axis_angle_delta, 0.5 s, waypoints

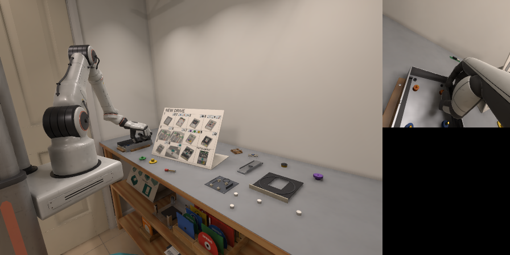R 620 238 22, 17 -13 -98, 77 -60 21, 5, tips 24 48 154, 25 85 157, 9 62 103, -14 57 92, -30 56 84. Base. Camera -264 -755 419, 81 54 -23, 54 -84 -7

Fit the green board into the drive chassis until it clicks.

position: 0.0 0.0 4.6; gripper: 0.4; thumb: 0.0 0.0 0.0; index: 0.0 0.0 0.0; middle: -0.1 0.0 0.3; ring: 0.0 0.0 0.1; little: 0.0 0.0 0.1
base: 0.0 0.0 0.0
